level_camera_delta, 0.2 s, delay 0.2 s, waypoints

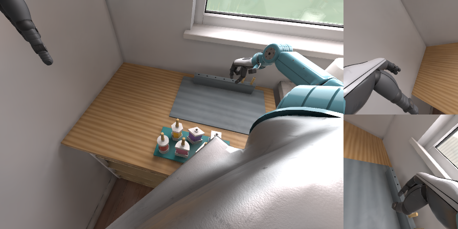R 310 495 577, -3 100 0, -41 -2 91, 10, tips 16 29 124, 15 65 125, 7 43 74. L -266 160 288, 0 100 0, 64 0 -77, 96, tips 15 12 123, 21 -106 124, 4 -106 125. Base. Head -40 54. Camera 659, 0 81 59, 100 0 0

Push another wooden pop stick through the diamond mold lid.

R575508564499549497501t499501500i500500500m500500500 L501500500 B500500500 E501499
